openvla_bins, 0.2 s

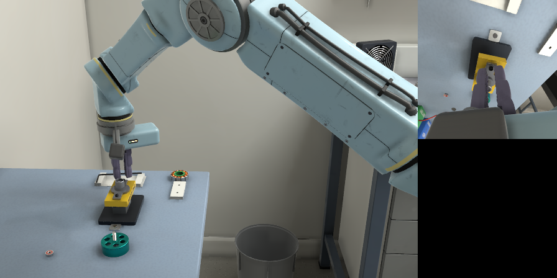R -172 64 943, 0 92 39, 92 -16 36, 10. Base. Camera 502, -1 -92 -40

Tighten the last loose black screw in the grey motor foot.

129 128 126 128 44 92 35 128 128 128
